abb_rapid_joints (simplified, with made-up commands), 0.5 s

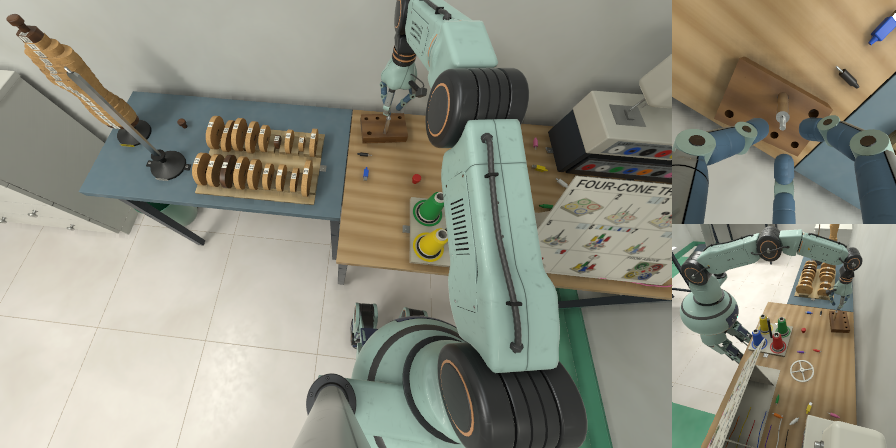R joints -10 60 39 -1 73 -88, 664 117 145, 0 0 -100, -14 99 0, 30, tips 0 -23 147, 20 12 146, -20 12 146. Torso joints 267. Base. Camera 29 216 740, 36 4 -93, 11 -99 0
MoveAbsJ [-9.8,60.1,39.2,-1.5,72.8,-88.1], v10, fine, tool0;
g_MoveTo 30.4;
Set_thumb [0.0,-23.2,146.8];
Set_index [20.1,11.5,146.3];
Set_middle [-20.1,11.7,146.4];
Set_torso [266.7];
Set_base [0.0,0.0,0.0];

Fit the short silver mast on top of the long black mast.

MoveAbsJ [-9.5,65.9,39.4,-1.5,66.7,-88.2], v150, fine, tool0;
g_MoveTo 26.1;
Set_thumb [0.0,-19.2,146.8];
Set_index [17.1,9.5,146.3];
Set_middle [-17.1,9.7,146.4];
